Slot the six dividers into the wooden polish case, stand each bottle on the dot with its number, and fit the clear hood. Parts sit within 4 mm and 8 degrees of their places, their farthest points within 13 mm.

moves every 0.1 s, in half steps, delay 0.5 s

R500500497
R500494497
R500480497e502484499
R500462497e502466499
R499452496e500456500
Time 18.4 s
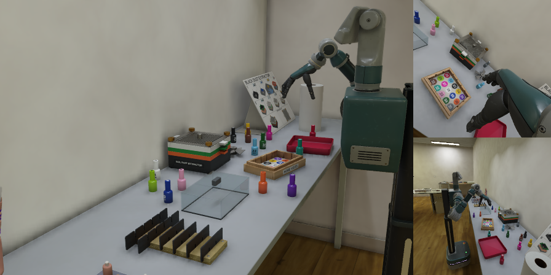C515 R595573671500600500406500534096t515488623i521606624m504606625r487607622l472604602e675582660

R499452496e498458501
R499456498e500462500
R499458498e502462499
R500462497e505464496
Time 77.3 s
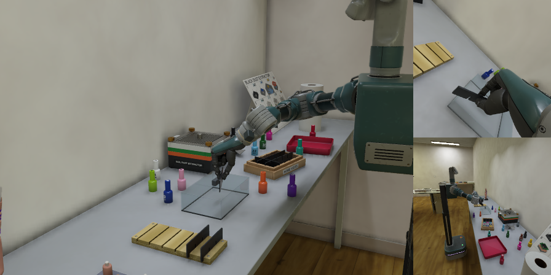C515 R514615560489599502403489519000t515538624i517551625m507545563r490542557l478542551e599569622

R554496597500470500500
R554494597500470500500
R554494597500470500500
R553496596500470500500
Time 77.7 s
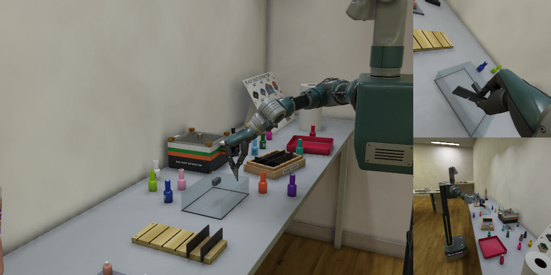C515 R525614581489599500401489498000t515538624i517551625m507545563r490542556l478542551e627558627

R553496596500472500500
R553496593500472500500
R555494591500472503500
R553494593500474503500
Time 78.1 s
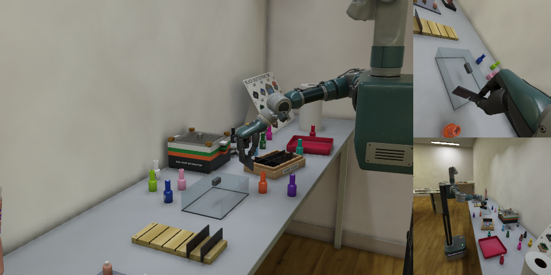C515 R536614602490599497403489477000t515538624i517551625m507545563r489542556l478542551e646551624

R554494594500478500500
R554496594502478499500
R553502593502480499500
R549512584502484499500
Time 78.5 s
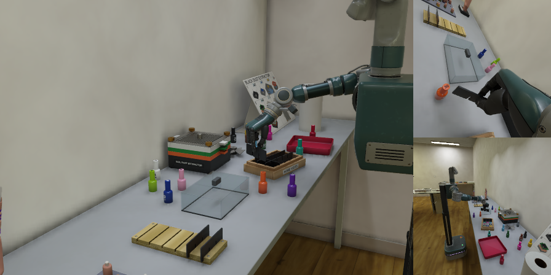C515 R547613624490599495410489458000t515538624i517551625m507545563r489542556l478542551e651549623

R540530565500488500500
R527542545502492499500
R515544523
R508536507
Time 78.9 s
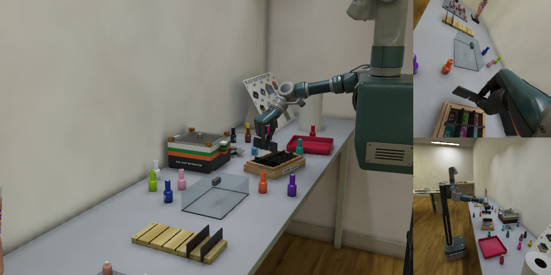C515 R557613642490599493417488446000t515538624i517551625m507545563r489542556l478542551e651549623

R503518500
hold
hold
R504502495505500504500
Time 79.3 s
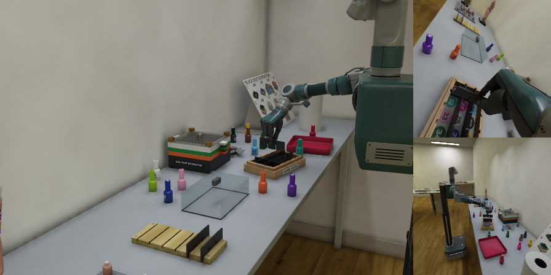C515 R566618657491599492422488438000t515538624i517551625m507545563r489542556l478542551e644552625

R505506494508500507500
R505510494508500507500
R503510498
R500510497
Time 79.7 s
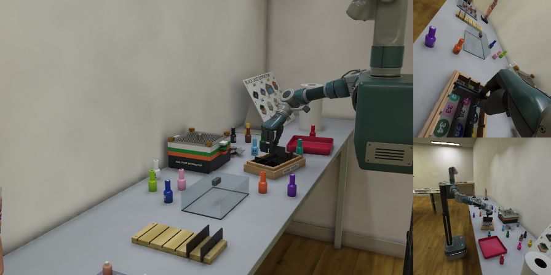C515 R566624659492599493423489438000t515538624i517551625m507545563r489542556l478542551e642554625

R500510497
R502510496
R502508496
R502508496
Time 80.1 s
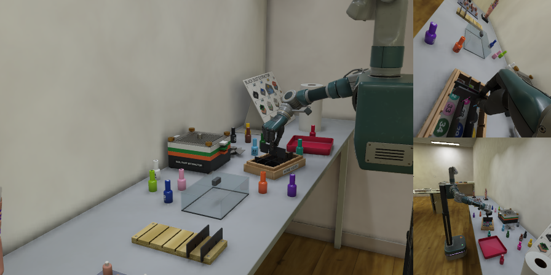C515 R567625658488599497423489437000t515538624i517551625m507545563r489542556l478542551e645553625

R502510496
R502508496
R502506496499500498500
R500506497496500495500
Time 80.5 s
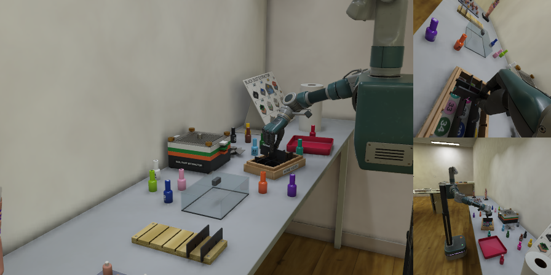C515 R567628658488599497423489437000t515538624i517551625m507545563r489542556l478542551e644553625

R499510498494500492500
R499506498495500494500
hold
hold
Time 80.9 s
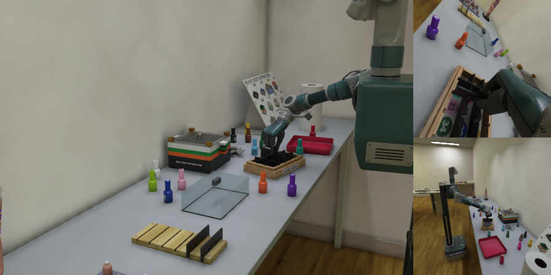C515 R567630658488599497423489437000t515538624i517551625m507545563r489542556l478542551e644554625

hold
hold
R499506498
R499512498
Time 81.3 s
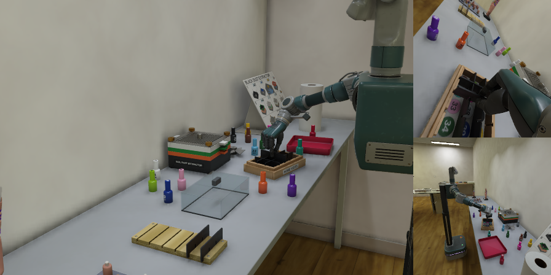C515 R567632658492599494423490437000t515538624i517551625m507545563r489542556l478542551e641556625

R500516497
R502516496
R502514496
R500512497
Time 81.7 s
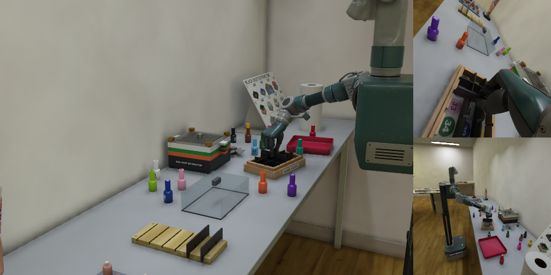C515 R567632658492599494423490438000t515538624i517551625m507545563r489542556l478542551e641556625

R500508497
R502506496e488502504
Re490498503
hold
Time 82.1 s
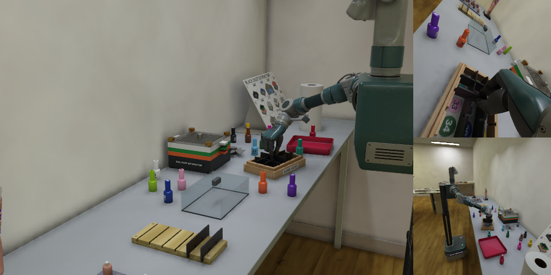C515 R567635659492599494423490438000t515538624i517551625m507545563r489542556l478542551e639557626

hold
Rt503512496i502490496r500501500
Rt502509497i501492497
Rt501503499i501497499r500500499
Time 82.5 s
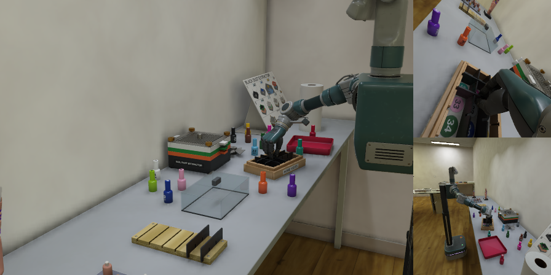C515 R567637659492599493423490437000t515538624i517551625m507545563r489542556l478542551e638557626

R500496497t500499500i500501500r500499500
R500492497t500498500
R502482496t500498500i500501500
R501460494t500498500i500502500
R499438488t500495500i499507500m500500502r500500501l500499501
R489432473500502500500t500490500i498513500r500498503
R482440453500506500500t500492500m500499507r500499506l501498505
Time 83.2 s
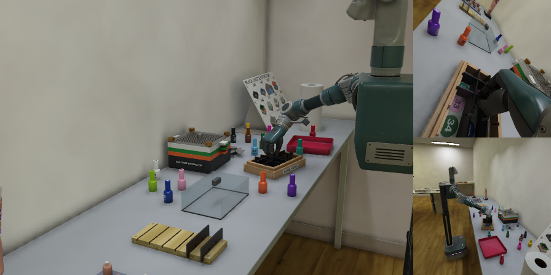C515 R567637659492600494423490437000t515537624i517553626m507545563r490542556l478542551e638557626

R469458430498510501500i499508500m500499504r500499504l501499504
R460476412498514501500t500499500m500499507r500500503l501498504
R455490401500518500500m499500505r500500502l501500504
R455494398500520500500m499500505r500500502
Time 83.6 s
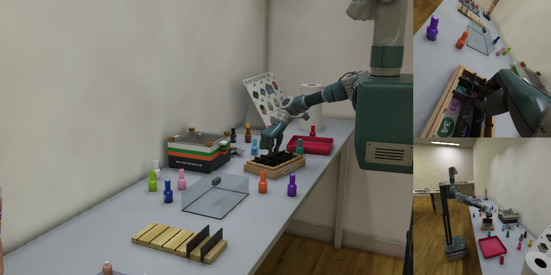C515 R566628657492600494422490438003t515533624i516556625m507545564r490542557l478541551e643553625

R454496397500522500500r500500502
R454496397500524500500r500500502l500500501
R454496397500524500500r500500502l500500501
R455496398498526501500r500500502
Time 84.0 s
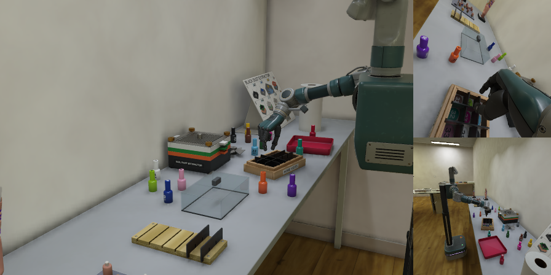C515 R560621645492599494418490443013t515527624i515566625m507544569r490540561l478539556e649551623

R455498398498528501500
R456496400500528500500
R456496400500528500500
R456496400500528500500
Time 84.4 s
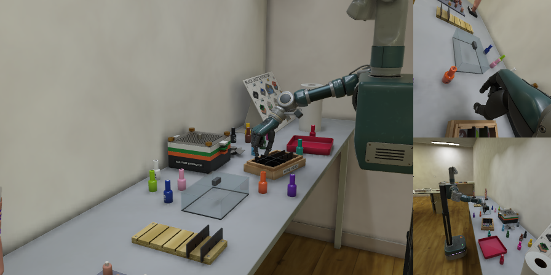C515 R549620621491600496409490459014t515527624i515567626m506543574r490540564l479539559e651549623

R456498400500530500500e424530513
R453498400500530500500e407532510
R451496399501532502500
R452496398501532502500
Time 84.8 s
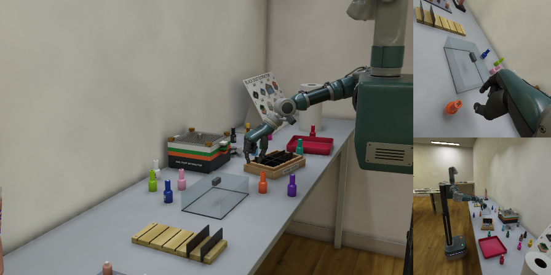C515 R540619600491600498403490477014t515527624i515567626m506543574r490540566l479539560e644553625

R454494397500532500500
R455496398500530500500
R455496398500530500500e359548447
R455498396502528499500e358538432
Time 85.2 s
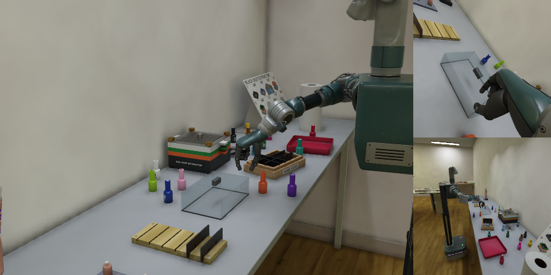C515 R530619579490600500400490497014t515527624i515567626m506543574r490540566l479539560e624561627

R455496396503526500500
R455496396503526500500
R455498396500526500500
R455498396500524500500e403520393
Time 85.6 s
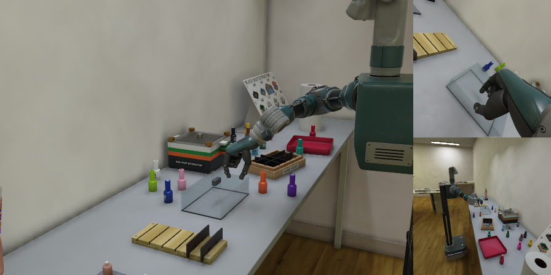C515 R520618558490599501402490520014t515527624i515567626m506543574r490540566l479539560e594573619

R455498398500522500500e416510390
R455496398500520500500e428506386
R456502400500518500500e442508388
R460508405501516502500e453506392
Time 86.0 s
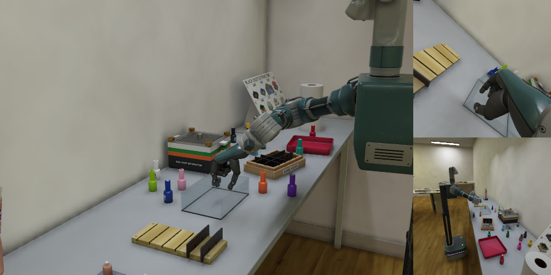C515 R511617539490599504407490536014t515527624i515567626m506543574r490540566l479539560e573578605

R467526424501512502500
R477544447500506500500e486508443
R488550471500502500500e491496472
R496542488e496496488
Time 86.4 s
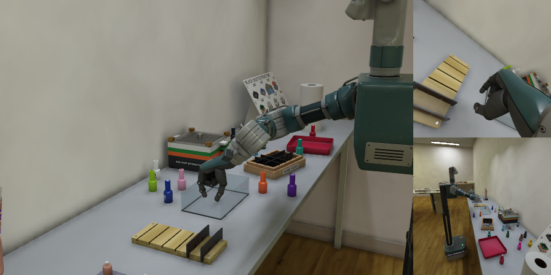C515 R500617515492600505416490553014t515527624i515567626m506543574r490540566l479539560e552582575

R501524494e500502497
R503510498498500501500
hold
hold
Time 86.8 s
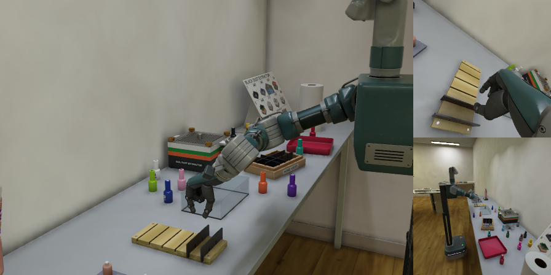C515 R494623501493600506420490559014t515527624i515567626m506543574r490540566l479539560e547583561

hold
hold
hold
R503500500
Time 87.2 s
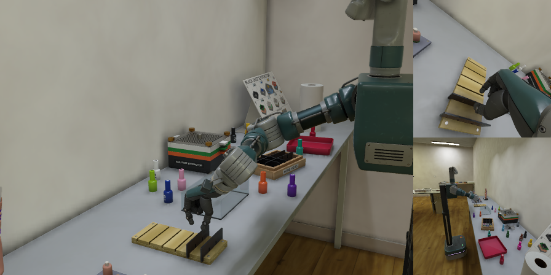C515 R493628500492599506420490559014t515527624i515567626m506543574r490540566l479539560e547583561

hold
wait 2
R502514499t500504500i500495500
R501530502500498500500
R501538502t500504500i500494500
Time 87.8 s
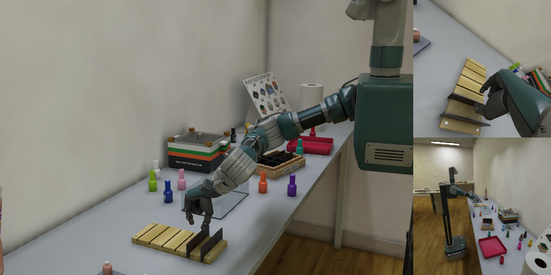C515 R494628500492599506420490559014t515527624i515567626m506543574r490540566l479539560e547583561

R502536499500498500500t500504500i500494500
R503528498i501494500
R503520498t500504500i501494500
R502510499t500504500i501494500
Rt500504500i501494500
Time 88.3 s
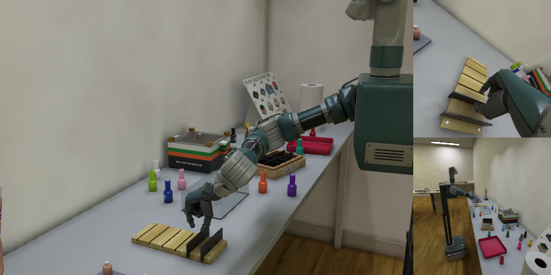C515 R494632501492599506420490559008t515530624i515563626m506543574r490540566l479539560e548586561

Rt500504500i501495499
R502500499t500504500
Rt500501499i500497499
R502496499t501505498i501493498m500500499r500500499l500500499
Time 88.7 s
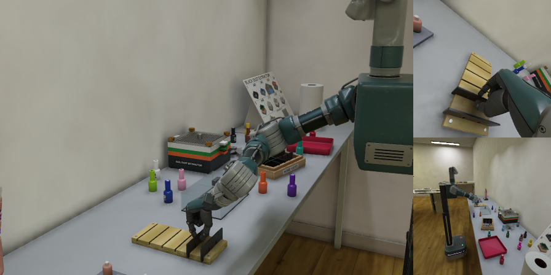C515 R494637500492600506419490558002t515533624i516557626m506544574r490540566l479539560e549588561

R502480499t501509497i502488496m501500497r500500497l500500497
R501460502t501511496i502488495l501500497e490478507
R507436510500498500500i501489496m500500497r500500497e489466519
R513420520t501512496m500500497r500500497l501501498e491462532
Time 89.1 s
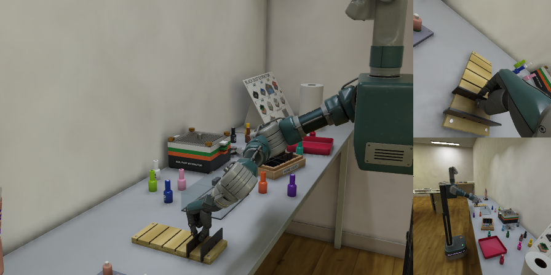C515 R494638500492600506419490558000t515537625i517552626m506544574r490540566l479539560e549588561

R524422545500494500500t501511497m500500497l501500498
R535436569500490500500m500500497r500500497l500500498
R544458587500486500500m500500497r500500497l500500498
R547476595500484500500e551480610
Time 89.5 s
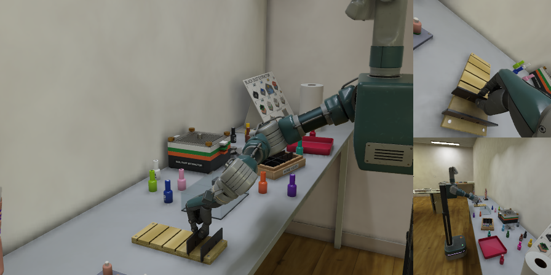C515 R494632501492599506419490558000t515537624i517550625m507544571r490540563l479539557e548584563

R550488598502482499500m500500497r500501497l500501498e563478613
R550492598502480499500e578480612
R551496597500478500500e595482608
R550496595500478500500m500501498r500501499l500501499e607474604
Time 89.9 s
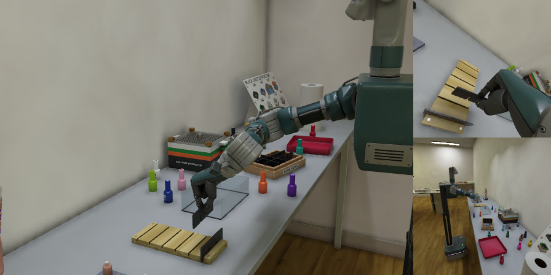C515 R499618512491599505416490553000t515537624i517550625m506544568r490540560l479540555e552579579

R550498598500476500500e621466596
R550498598500476500500
R550496598500474500500t502512496r499501499
R550496598500474500500
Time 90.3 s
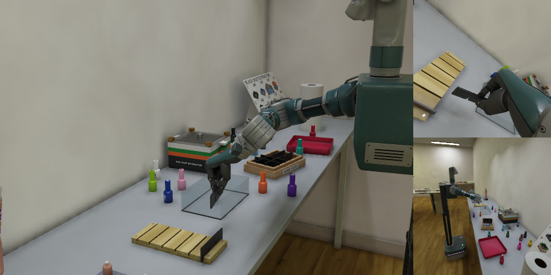C515 R509615533491599504409490541000t515537624i517550625m506544565r490541557l479541552e568574603

R550496598500474500500
R550496598500472500500
R550498598500472500500
R550498598500472500500
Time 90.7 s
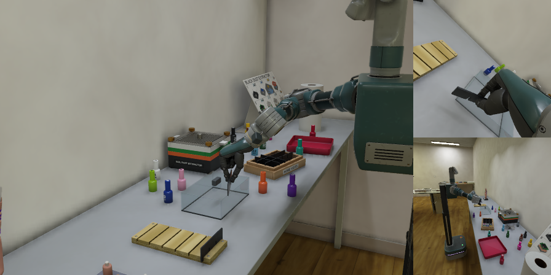C515 R520615555490599502404490524000t515537624i517550625m506545563r490542557l478542551e596567621

R550496598500472500500
R548496599500472500500
R550496598500472500500
R550496598500472500500
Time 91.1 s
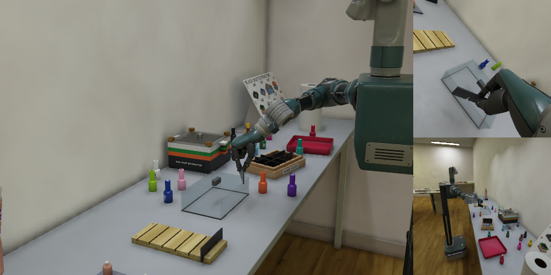C515 R529614573490599501401490507000t515538624i517550625m506545563r490542556l478542551e620560627

R548496596500472500500
R548496596500472500500
R549494594500472500500
R549494594500474503500
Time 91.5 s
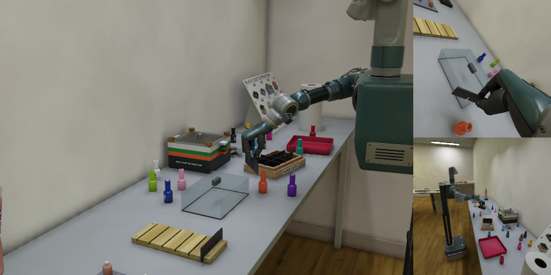C515 R539614595490600499401490487000t515538624i517550625m506545563r489542556l478542551e645552625

R549494594501476502500
R550496595500476500500
R549496594500478500500
R549498594500480500500
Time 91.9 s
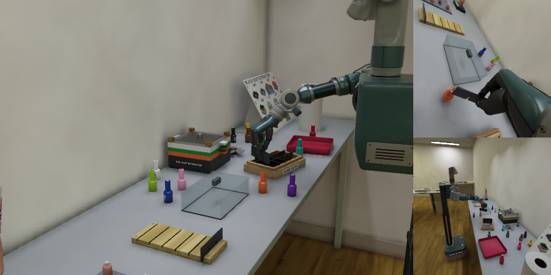C515 R551614619491600496406490466000t515538624i517550625m506545563r489542556l478542551e656548621

R549500594502482499500
R546508590502484499500
R536526570502488499500
R526542548502492499500
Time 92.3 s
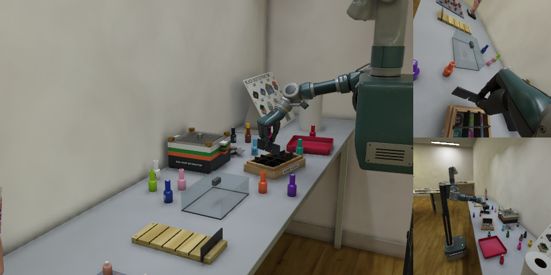C515 R561613640491599494414489450000t515538624i517550625m506545563r489542556l478542551e655548621

R517544525
R509538511
R504522502
hold
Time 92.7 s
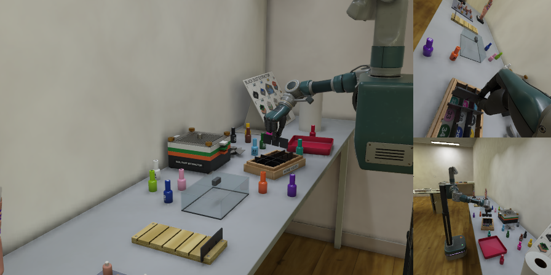C515 R569614658492599493420489441000t515538624i517550625m506545563r489542556l478542551e649550624

hold
hold
hold
hold
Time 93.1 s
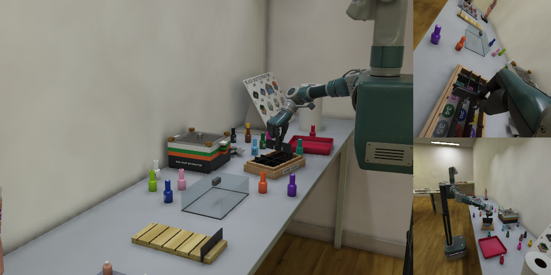C515 R573624666492599493422489438000t515538624i517550625m506545563r489542556l478542551e641554625

R501496494
hold
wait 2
R500502497504500505500
R502506496506502505500
